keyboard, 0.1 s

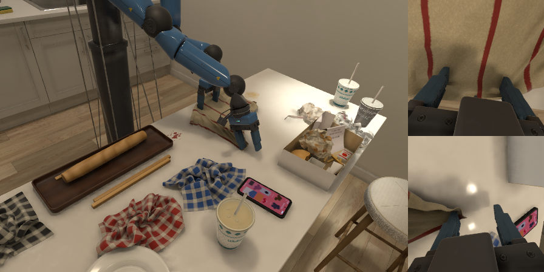R 221 608 716, 37 87 -33, 63 -50 -59, 61. L 75 626 1022, 1 100 -1, -68 0 -74, 90. Base. Camera 1560, 6 63 78, 100 -9 0

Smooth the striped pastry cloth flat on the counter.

R> x1
